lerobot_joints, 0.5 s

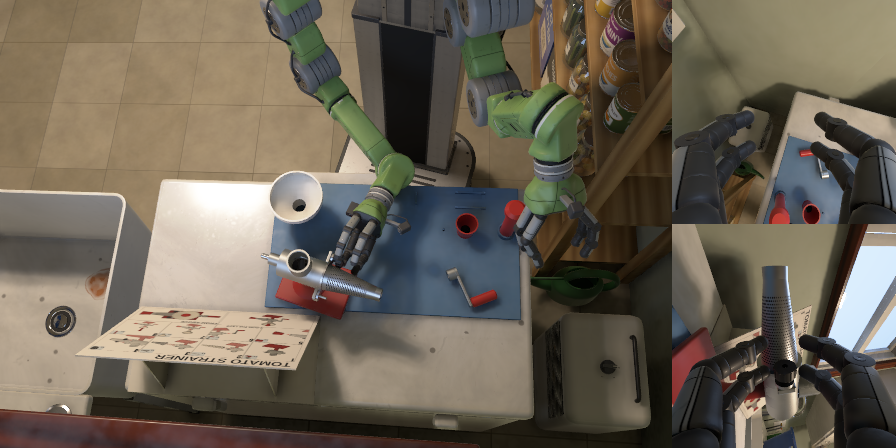R joints -54 -9 15 80 -83 -73 122, 519 38 133, 98 -12 17, -17 0 98, 31, tips 18 -24 146, 18 24 147, -18 24 147, -18 -24 146. L joints 30 -28 90 89 57 -144 146, 452 413 339, 56 32 -77, 50 -87 0, 62, tips 19 39 146, 18 -39 146, -18 -39 146, -18 39 146. Torso joints 743. Base. Camera 851 258 1424, -29 -20 -94, -31 95 -10
{"right_j1.pos": -53.9, "right_j2.pos": -8.9, "right_j3.pos": 14.6, "right_j4.pos": 79.9, "right_j5.pos": -83.2, "right_j6.pos": -73.4, "right_j7.pos": 121.8, "right_grip.pos": 25, "right_thumb_x.pos": 18.4, "right_thumb_y.pos": -23.8, "right_thumb_z.pos": 146.5, "right_index_x.pos": 18.4, "right_index_y.pos": 23.6, "right_index_z.pos": 146.7, "right_middle_x.pos": -18.4, "right_middle_y.pos": 23.9, "right_middle_z.pos": 146.6, "right_ring_x.pos": -18.4, "right_ring_y.pos": -23.8, "right_ring_z.pos": 146.2, "left_j1.pos": 30.3, "left_j2.pos": -27.9, "left_j3.pos": 90.0, "left_j4.pos": 88.6, "left_j5.pos": 56.8, "left_j6.pos": -143.5, "left_j7.pos": 146.3, "left_grip.pos": 49, "left_thumb_x.pos": 18.7, "left_thumb_y.pos": 39.0, "left_thumb_z.pos": 146.1, "left_index_x.pos": 18.4, "left_index_y.pos": -39.0, "left_index_z.pos": 146.2, "left_middle_x.pos": -18.4, "left_middle_y.pos": -39.4, "left_middle_z.pos": 146.1, "left_ring_x.pos": -18.4, "left_ring_y.pos": 38.6, "left_ring_z.pos": 146.3, "t1.pos": 742.8, "forward.pos": 0.0, "left.pos": 0.0, "turn_left.pos": 0.0}

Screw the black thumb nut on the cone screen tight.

{"right_j1.pos": -53.6, "right_j2.pos": -15.4, "right_j3.pos": 26.9, "right_j4.pos": 90.6, "right_j5.pos": -48.5, "right_j6.pos": -77.1, "right_j7.pos": 91.1, "right_grip.pos": 24, "right_thumb_x.pos": 18.4, "right_thumb_y.pos": -24.2, "right_thumb_z.pos": 146.8, "right_index_x.pos": 18.4, "right_index_y.pos": 22.8, "right_index_z.pos": 146.7, "right_middle_x.pos": -18.4, "right_middle_y.pos": 23.2, "right_middle_z.pos": 146.6, "right_ring_x.pos": -18.4, "right_ring_y.pos": -23.8, "right_ring_z.pos": 146.1, "left_j1.pos": 30.3, "left_j2.pos": -27.9, "left_j3.pos": 90.0, "left_j4.pos": 88.5, "left_j5.pos": 56.8, "left_j6.pos": -143.5, "left_j7.pos": 146.3, "left_grip.pos": 49, "left_thumb_x.pos": 18.7, "left_thumb_y.pos": 39.1, "left_thumb_z.pos": 146.1, "left_index_x.pos": 18.4, "left_index_y.pos": -38.7, "left_index_z.pos": 146.1, "left_middle_x.pos": -18.4, "left_middle_y.pos": -39.1, "left_middle_z.pos": 146.1, "left_ring_x.pos": -18.4, "left_ring_y.pos": 39.5, "left_ring_z.pos": 146.1, "t1.pos": 742.9, "forward.pos": -0.1, "left.pos": 0.0, "turn_left.pos": 0.0}
